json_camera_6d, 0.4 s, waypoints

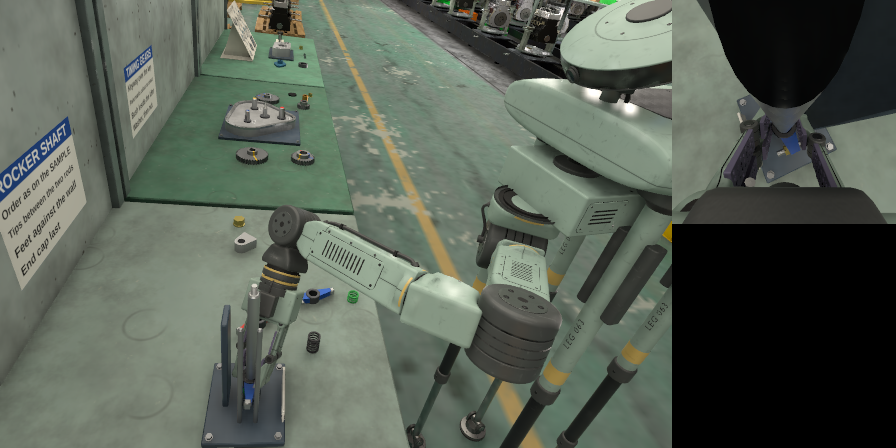R -139 242 715, -29 96 -3, -94 -28 20, 31. Base. Camera 689, 13 -83 -55
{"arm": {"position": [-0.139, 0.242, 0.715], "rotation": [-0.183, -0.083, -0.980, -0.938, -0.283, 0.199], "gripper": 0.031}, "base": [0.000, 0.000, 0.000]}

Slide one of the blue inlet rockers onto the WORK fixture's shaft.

{"arm": {"position": [-0.140, 0.247, 0.719], "rotation": [-0.183, -0.081, -0.980, -0.938, -0.283, 0.199], "gripper": 0.001}, "base": [0.000, 0.000, 0.000]}
